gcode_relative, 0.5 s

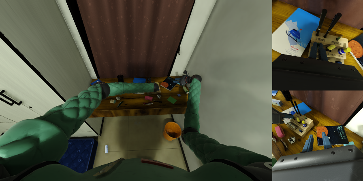R 904 -432 184, 58 54 -61, 76 -62 18, 29. L 922 -162 85, 74 9 -67, 13 -99 0, 8. Base. Camera 145 -6 911, 65 0 -76, -1 -100 0

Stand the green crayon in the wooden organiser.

T2 G91 G1 X1.3 Y-0.2 Z-6.4 A0.5 B-0.5 C0.0 S0.2
